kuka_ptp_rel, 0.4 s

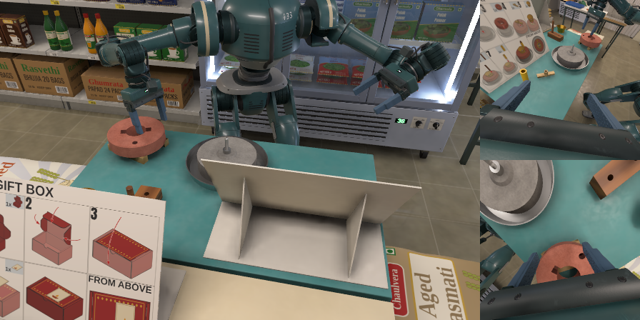R joints -13 79 29 116 -90 98 -17, 359 -427 128, 14 12 -98, 63 -78 0, 84. L joints 57 46 -32 87 -66 87 -56, 504 181 213, 2 -85 -52, -100 0 -4, 110. Torso joints 314. Base. Camera 1326 -375 722, -77 17 -62, 22 98 0

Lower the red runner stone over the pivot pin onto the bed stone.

R: PTP_REL {A1 -4.49, A2 -2.44, A3 4.30, A4 -7.85, A5 -6.88, A6 7.02, A7 -16.45}
